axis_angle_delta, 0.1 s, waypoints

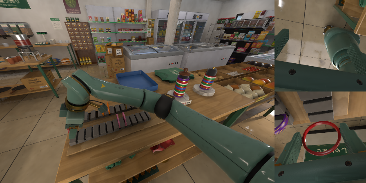R 522 136 95, 11 42 -90, -99 -2 -13, 70. L 433 379 230, -1 0 -100, 0 -100 0, 110. Base. Head -20 34. Camera 220 -29 420, 78 -28 -56, -34 -94 0

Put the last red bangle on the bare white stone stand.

right position: -0.1 -11.7 6.5; rotation: -0.84 -0.38 0.40 13.1; gripper: 6.1
left position: 0.0 0.0 0.0; rotation: 0.32 -0.94 0.08 0.4
base: 0.0 0.0 0.0
head: 0.8 0.0
